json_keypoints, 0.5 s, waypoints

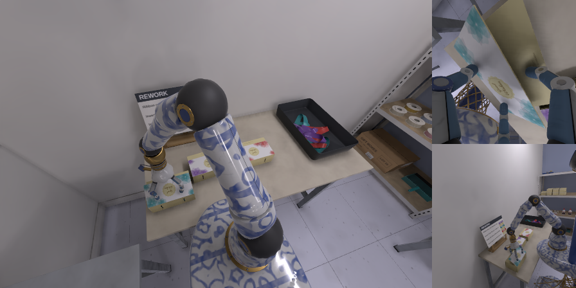R 354 243 93, -20 0 -98, 51 -86 -11, 95, tips 0 -58 146, 43 25 145, -50 29 146. Base. Camera 11 128 774, 60 -18 -78, -29 -96 0
{"arm": {"points": [378.0, 242.1, 210.4, 325.3, 291.7, 98.8, 383.4, 193.6, 86.6], "thumb": [0.0, -58.2, 146.3], "index": [43.3, 24.8, 145.5], "middle": [-50.3, 28.6, 146.5]}, "base": [0.0, 0.0, 0.000]}

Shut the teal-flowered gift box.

{"arm": {"points": [362.6, 241.4, 203.4, 333.6, 298.2, 82.8, 400.7, 187.3, 84.1], "thumb": [0.0, -57.5, 146.2], "index": [59.8, 35.0, 145.6], "middle": [-50.2, 28.8, 146.5]}, "base": [0.2, 0.2, 0.000]}
